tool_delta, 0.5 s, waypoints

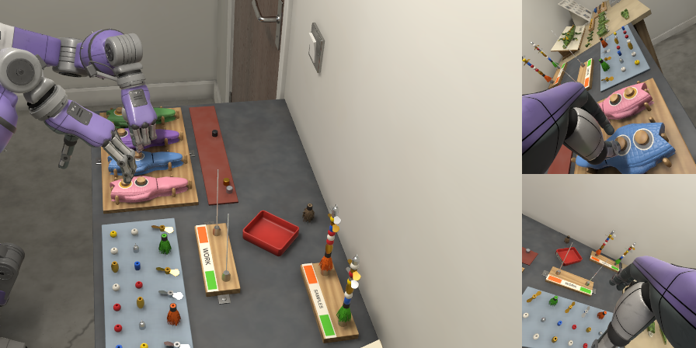R -245 786 929, 0 100 0, 100 0 -7, 96, tips 15 -12 123, 21 106 124, 4 106 125, -13 107 122. L -234 1009 1275, 0 100 0, -45 0 89, 3, tips 15 -34 124, 16 -60 125, 6 -43 73, -10 -40 65. Base. Camera 1088, 4 65 76, 100 -6 0

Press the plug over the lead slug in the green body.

R500500500 L543536402499500474552t500535501i499466501m500500500r500500500 B500500500
